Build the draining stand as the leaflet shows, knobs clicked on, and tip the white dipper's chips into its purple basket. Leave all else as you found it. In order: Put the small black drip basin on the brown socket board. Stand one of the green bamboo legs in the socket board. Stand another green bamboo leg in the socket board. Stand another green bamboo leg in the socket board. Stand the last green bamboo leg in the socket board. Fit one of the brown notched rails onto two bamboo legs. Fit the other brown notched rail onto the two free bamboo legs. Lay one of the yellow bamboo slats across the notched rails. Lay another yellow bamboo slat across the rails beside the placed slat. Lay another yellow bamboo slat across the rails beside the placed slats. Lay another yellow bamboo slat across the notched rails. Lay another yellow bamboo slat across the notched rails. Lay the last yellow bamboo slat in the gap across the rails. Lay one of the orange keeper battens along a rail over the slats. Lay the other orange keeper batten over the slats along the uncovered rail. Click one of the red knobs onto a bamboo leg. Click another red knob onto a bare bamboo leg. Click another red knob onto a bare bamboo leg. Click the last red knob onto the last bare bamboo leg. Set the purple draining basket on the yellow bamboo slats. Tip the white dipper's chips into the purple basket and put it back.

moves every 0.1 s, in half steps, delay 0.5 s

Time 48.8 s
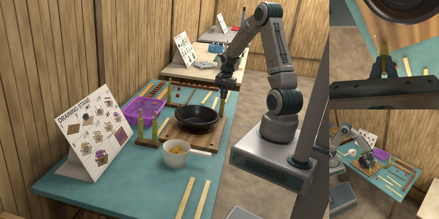C526 R587660623499600500416499554011e610537567

hold
R500478500501500502504
R497450500
R484418490
R465406478
R431432457
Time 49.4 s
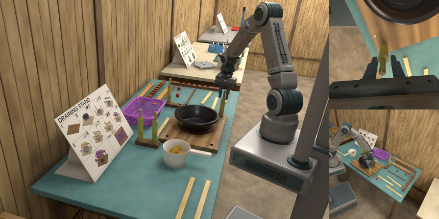C526 R587660623499600500416499554030e610537568

R404468438
R386494427499500498500
R383500427e464500483
R385500426
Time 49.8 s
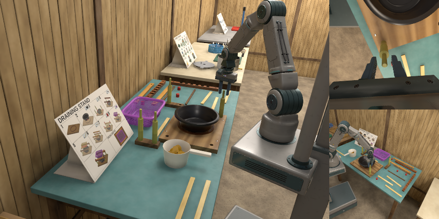C526 R585649622499600501416498554034e612532558

R386500427
R385500426
R385500426
R385500426
